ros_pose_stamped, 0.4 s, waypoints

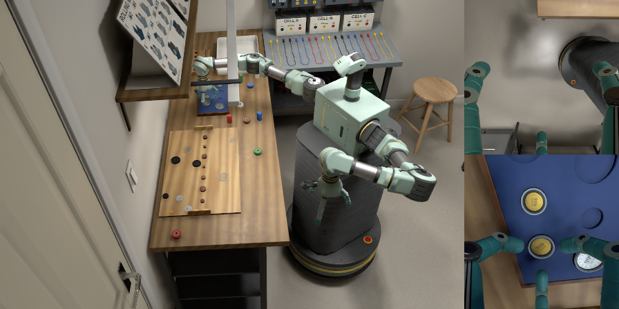R 372 -726 38, 0 0 -100, -36 93 0, 50, tips 0 -33 134, 29 16 134, -29 17 134. L 404 303 213, 0 0 -100, 0 -100 0, 142, tips 0 82 147, 71 -41 147, -71 -41 147. Base. Camera 1133 978 1451, -33 -63 -71, -85 52 -6
right_pose: {position: {x: 0.3716, y: -0.7258, z: 0.0382}, orientation: {x: 0.186, y: -0.983, z: -0.001, w: 0.000}}
right_gripper: {position: 0.0504}
right_thumb: {thumb_x: 0.0000, thumb_y: -0.0334, thumb_z: 0.1342}
right_index: {index_x: 0.0287, index_y: 0.0165, index_z: 0.1342}
right_middle: {middle_x: -0.0286, middle_y: 0.0166, middle_z: 0.1340}
left_pose: {position: {x: 0.4039, y: 0.3034, z: 0.2128}, orientation: {x: -1.000, y: -0.001, z: 0.001, w: 0.001}}
left_gripper: {position: 0.1421}
left_thumb: {thumb_x: 0.0000, thumb_y: 0.0820, thumb_z: 0.1466}
left_index: {index_x: 0.0711, index_y: -0.0410, index_z: 0.1465}
left_middle: {middle_x: -0.0711, middle_y: -0.0410, middle_z: 0.1465}
base: {forward: 0.0000, left: 0.0000, turn_left: 0.000}

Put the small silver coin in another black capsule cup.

right_pose: {position: {x: 0.3895, y: -0.6871, z: 0.1022}, orientation: {x: 0.106, y: -0.994, z: -0.002, w: 0.000}}
right_gripper: {position: 0.0505}
right_thumb: {thumb_x: 0.0000, thumb_y: -0.0335, thumb_z: 0.1343}
right_index: {index_x: 0.0290, index_y: 0.0167, index_z: 0.1343}
right_middle: {middle_x: -0.0288, middle_y: 0.0169, middle_z: 0.1341}
left_pose: {position: {x: 0.4038, y: 0.3036, z: 0.2128}, orientation: {x: -1.000, y: -0.001, z: 0.001, w: 0.001}}
base: {forward: -0.0001, left: -0.0001, turn_left: 0.000}
